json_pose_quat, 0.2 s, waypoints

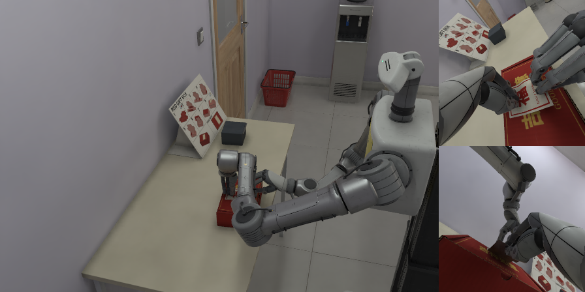R 548 -59 965, 86 13 -50, 49 7 87, 0, tips 17 43 134, 25 55 135, 7 55 136, -11 52 130. L 624 -43 942, -5 13 -99, -40 91 14, 0, tips 18 -45 134, 25 -55 135, 6 -54 135, -11 -56 131. Base. Camera 163 1231 2064, 31 -78 -55, -94 -34 -5
{"right": {"position": [0.548, -0.059, 0.965], "rotation": [0.326, 0.568, 0.653, 0.379], "gripper": 0.000, "thumb": [0.017, 0.043, 0.134], "index": [0.025, 0.055, 0.135], "middle": [0.007, 0.055, 0.136], "ring": [-0.011, 0.052, 0.130]}, "left": {"position": [0.624, -0.043, 0.942], "rotation": [0.012, 0.207, -0.976, -0.069], "gripper": 0.000, "thumb": [0.018, -0.045, 0.134], "index": [0.025, -0.055, 0.135], "middle": [0.006, -0.054, 0.135], "ring": [-0.011, -0.056, 0.131]}, "base": [0.000, 0.000, 0.000]}

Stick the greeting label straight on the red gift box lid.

{"right": {"thumb": [0.012, 0.054, 0.130], "index": [0.024, 0.048, 0.133], "middle": [0.006, 0.051, 0.133]}, "left": {"position": [0.623, -0.043, 0.931], "rotation": [0.011, 0.207, -0.976, -0.069], "thumb": [0.019, -0.049, 0.132], "index": [0.025, -0.054, 0.134], "ring": [-0.011, -0.057, 0.131]}}
